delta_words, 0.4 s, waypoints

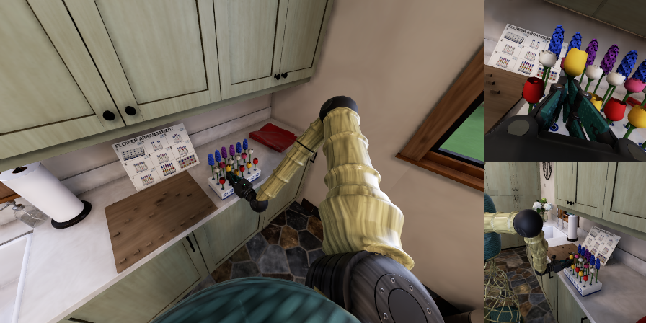R -69 632 635, -64 0 77, 77 0 64, 5. Base. Camera 770, 0 64 77, 100 0 0

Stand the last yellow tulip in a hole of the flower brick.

R right 1 down 9 near 1 close 5 B500500500
